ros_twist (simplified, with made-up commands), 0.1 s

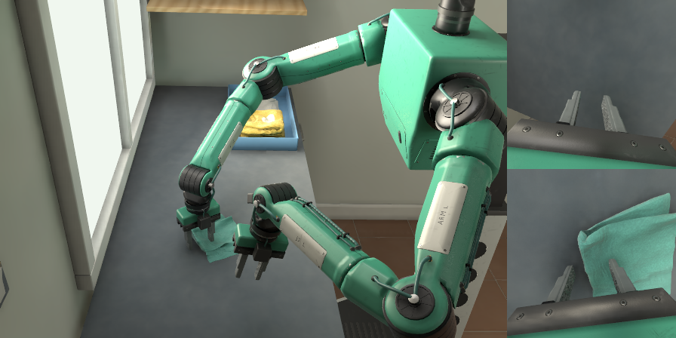R 622 5 799, -2 -1 -100, -87 -49 3, 56. L 497 268 938, 24 0 -97, -97 -9 -24, 35. Base. Camera 542 1113 1782, -5 -83 -55, -100 3 3

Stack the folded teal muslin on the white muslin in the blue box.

right_twist: {linear: {x: 0.001, y: 0.000, z: -0.019}, angular: {x: 0.00, y: 0.00, z: 0.00}}
right_gripper: {position: 0.056}
left_twist: {linear: {x: 0.000, y: 0.000, z: 0.000}, angular: {x: 0.00, y: 0.00, z: 0.00}}
left_gripper: {position: 0.035}
cmd_vel: {linear: {x: 0.000, y: 0.000}, angular: {z: 0.00}}
